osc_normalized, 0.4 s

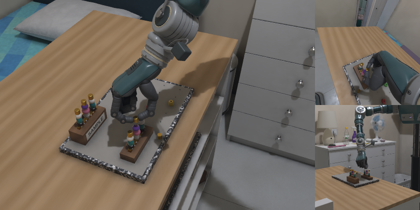R 531 7 91, -19 22 -96, 77 64 0, 1, tips 18 34 106, 19 57 109, 6 44 70, -10 41 62, -22 39 56. Base. Camera 276 401 571, 33 -66 -68, -90 -45 -1

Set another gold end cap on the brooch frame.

[-0.003, 0.007, -0.033, 0.000, 0.000, 0.000, 1.00, 0.000, 0.000, 0.000, 0.000, 0.000, 0.000, 0.000, 0.000, 0.000, 0.000, 0.000, 0.000, 0.000, 0.000, 0.000, 0.000, 0.000, 0.000]
